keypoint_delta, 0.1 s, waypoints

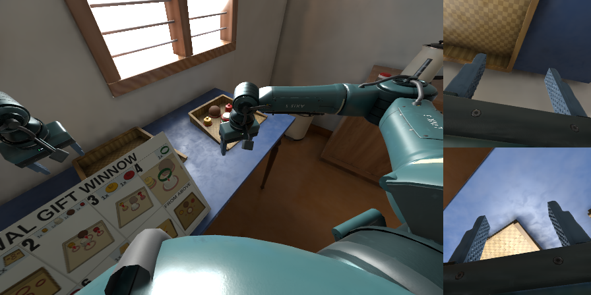R 46 405 396, -6 99 16, -93 0 -36, 76. L -449 355 299, -25 94 25, -65 2 -76, 76. Base. Camera 537, 0 71 70, 100 0 0

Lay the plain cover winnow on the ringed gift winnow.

R499500500501500500501500500 L487544484522500553490484511 B500500500
